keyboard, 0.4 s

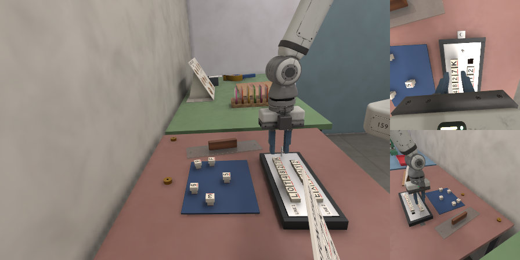R 217 316 596, 0 100 0, 100 0 -5, 28. Base. Camera 397, -3 37 93, 100 9 0

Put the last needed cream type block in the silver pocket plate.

> a104 r2 w22 q6
